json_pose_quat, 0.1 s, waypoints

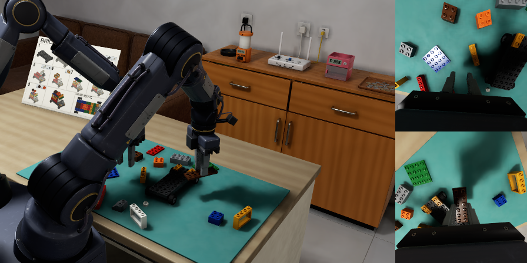R 513 -237 94, 0 0 -100, -49 -87 0, 25. L 432 -20 80, 1 0 -100, 21 -98 1, 28. Base. Camera -393 -779 719, 77 47 -43, 54 -84 5
{"right": {"position": [0.513, -0.237, 0.094], "rotation": [0.001, 0.968, -0.252, 0.001], "gripper": 0.025}, "left": {"position": [0.432, -0.020, 0.080], "rotation": [0.002, 0.994, 0.105, 0.002], "gripper": 0.028}, "base": [0.000, 0.000, 0.000]}

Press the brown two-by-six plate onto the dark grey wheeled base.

{"right": {"position": [0.479, -0.196, 0.092], "rotation": [0.001, 0.994, -0.107, 0.001], "gripper": 0.001}, "left": {"position": [0.384, 0.021, 0.073], "rotation": [-0.001, 0.991, 0.136, -0.001]}, "base": [-0.001, 0.000, 0.000]}
